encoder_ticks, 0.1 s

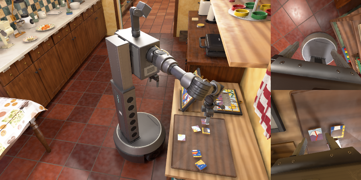R joints 80 101 -110 116 -61 -11 -39, 225 -593 778, 0 -1 -100, -64 -77 0, 63. L joints -10 5 -31 116 -2 -105 33, 294 117 643, 0 0 -100, 0 -100 0, 110. Torso joints 694. Base. Camera -652 -1136 1826, 39 68 -63, 83 -55 -7
2959,3198,792,3363,1348,1922,1603,63,1940,2108,1694,3364,2028,855,2426,110,694,0,0,2048

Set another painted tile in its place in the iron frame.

2951,3194,778,3360,1369,1917,1600,63,1940,2108,1694,3364,2028,855,2426,110,694,0,0,2048
